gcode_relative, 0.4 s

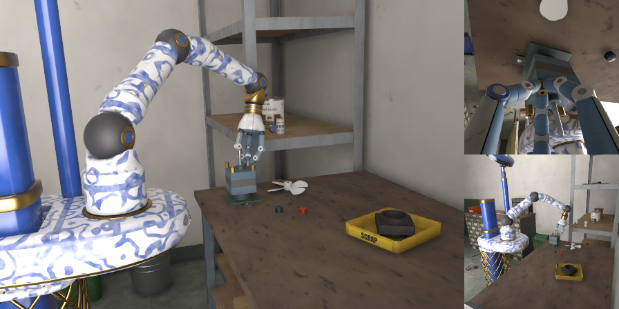R 461 285 117, -20 -20 -96, -17 -96 24, 7, tips 0 -10 145, 9 6 146, -12 7 147. Base. Camera 117 -959 420, 22 95 -21, 97 -24 -5

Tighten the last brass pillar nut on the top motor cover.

G91 G1 X-0.1 Y-0.4 Z-0.1 A-4.5 B-7.4 C-29.1 S0.0
